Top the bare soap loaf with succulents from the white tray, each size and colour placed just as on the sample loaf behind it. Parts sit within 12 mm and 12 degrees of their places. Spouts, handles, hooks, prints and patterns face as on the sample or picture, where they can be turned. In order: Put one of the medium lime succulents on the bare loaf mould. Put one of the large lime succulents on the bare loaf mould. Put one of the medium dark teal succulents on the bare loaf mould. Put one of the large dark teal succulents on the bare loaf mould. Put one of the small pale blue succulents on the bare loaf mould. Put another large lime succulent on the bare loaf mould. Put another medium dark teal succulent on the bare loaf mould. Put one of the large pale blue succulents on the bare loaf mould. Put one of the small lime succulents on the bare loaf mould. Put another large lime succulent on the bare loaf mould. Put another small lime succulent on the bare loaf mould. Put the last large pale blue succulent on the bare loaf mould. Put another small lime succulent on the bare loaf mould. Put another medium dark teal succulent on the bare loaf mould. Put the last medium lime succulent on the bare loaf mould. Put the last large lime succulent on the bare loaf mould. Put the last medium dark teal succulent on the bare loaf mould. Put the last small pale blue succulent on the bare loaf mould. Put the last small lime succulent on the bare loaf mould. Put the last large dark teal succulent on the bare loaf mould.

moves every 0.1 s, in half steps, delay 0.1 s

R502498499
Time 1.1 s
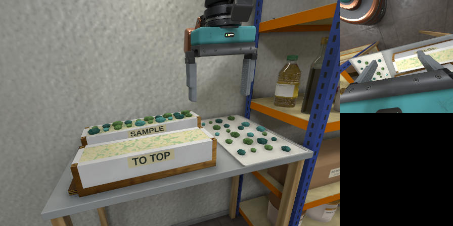C519 R525522338500600500403500477110

E511506
E536519
E566536
E588548
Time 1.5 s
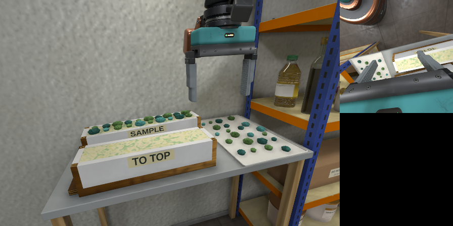C519 R525522338500600500403500477110

E588548
E566536
hold
hold
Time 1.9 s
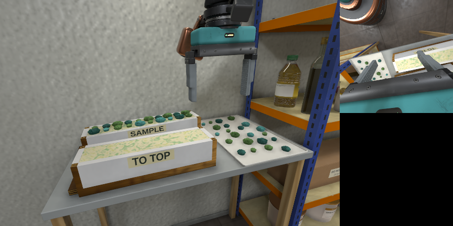C519 R525522338500600500403500477110

hold
hold
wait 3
E493512
E478538
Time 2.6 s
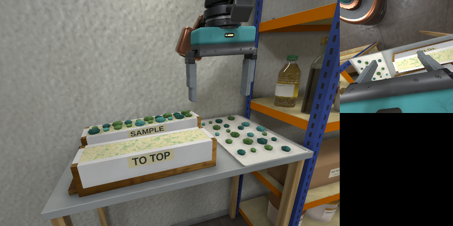C519 R525522338500600500403500477110

E458573
E441602
E432616
E436610
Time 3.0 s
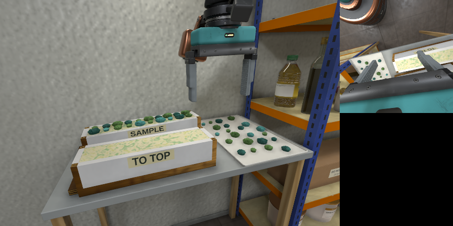C519 R525522338500600500403500477110

E450586
hold
hold
hold
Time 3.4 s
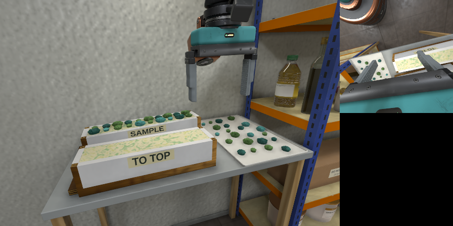C519 R525522338500600500403500477110

hold
hold
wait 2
R507504506500500500460
R510512517500500500460
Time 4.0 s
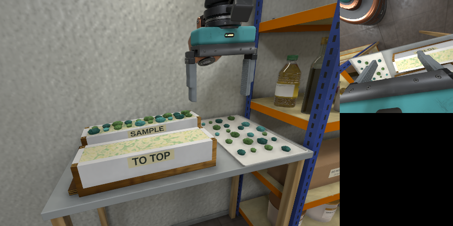C519 R525522338500600500403500477110

R521528536500500500460
R529544552500500500460
R539560571500500500473
R543570582
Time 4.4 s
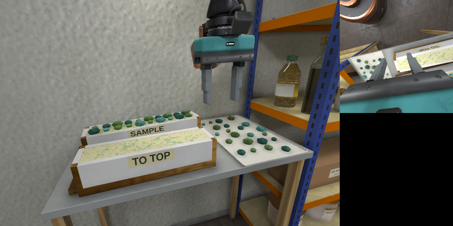C519 R528527343500600500403500477045

R546574587
R548574587
R547574589
R547574589
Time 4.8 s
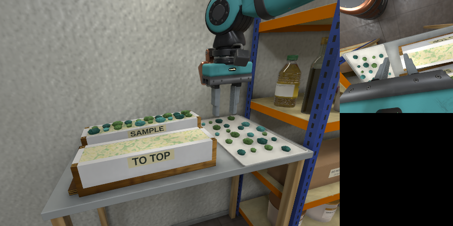C519 R536541359500600499403500477039

R547576589
R548576587
R547576589
R545574588
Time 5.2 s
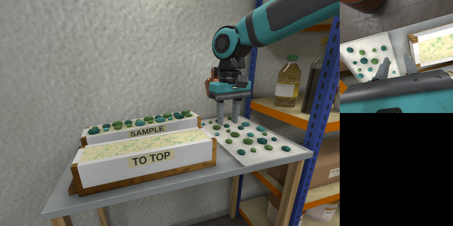C519 R544555375500600499403500477039

R541566581
R536558568
R528540549
R519526533
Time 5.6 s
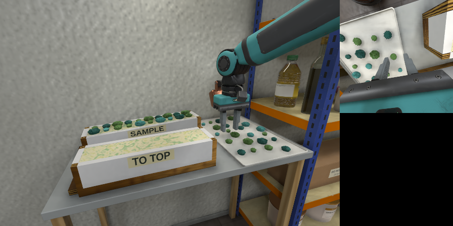C519 R551568390500600499403500477039

R511512515
hold
hold
R500496500
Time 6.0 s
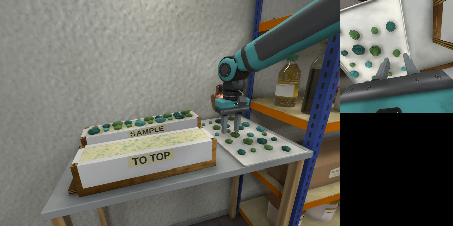C519 R554572395500600499403500477039

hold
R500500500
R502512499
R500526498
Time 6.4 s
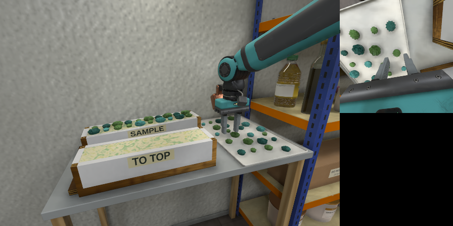C519 R553572395500600500403500477039

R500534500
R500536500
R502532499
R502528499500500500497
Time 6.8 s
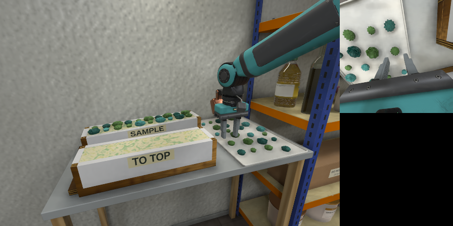C519 R553577395500600500403500477039

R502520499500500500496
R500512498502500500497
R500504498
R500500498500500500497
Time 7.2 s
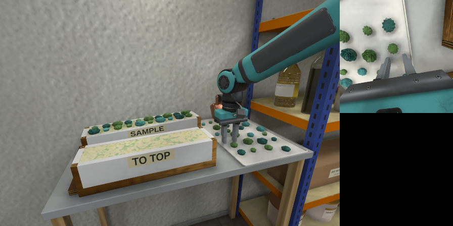C519 R553582395500600500403500477033

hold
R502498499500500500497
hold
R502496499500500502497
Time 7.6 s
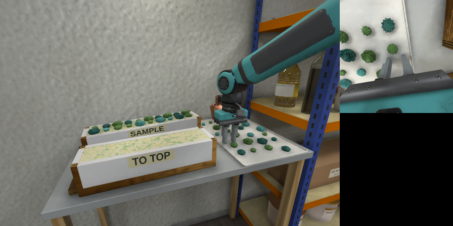C519 R553583395501600500403501477027

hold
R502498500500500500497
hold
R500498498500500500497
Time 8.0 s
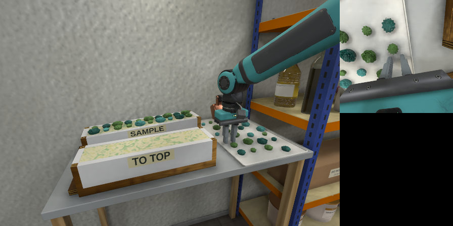C519 R553582395500600500403500477021

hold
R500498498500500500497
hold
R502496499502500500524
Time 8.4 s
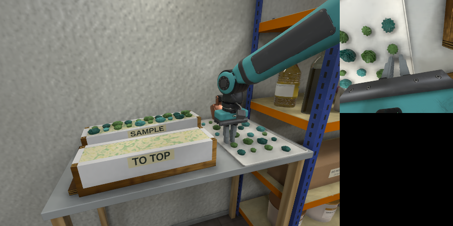C519 R553583395500600500403500477015

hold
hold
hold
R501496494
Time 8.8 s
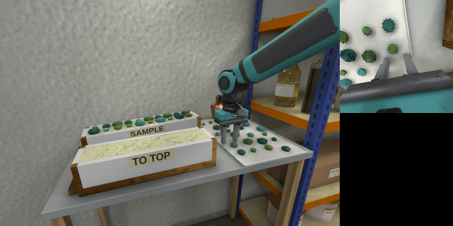C519 R553582395500600500403500477039

R503492486
R505492479
R509492471
R509498469
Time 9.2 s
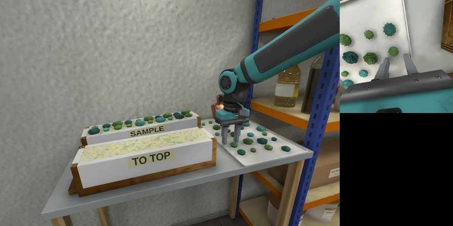C519 R554582393500600500403500477039

R508500473
R506504481500500500497
R503502488500500500496
R501502494500500500497
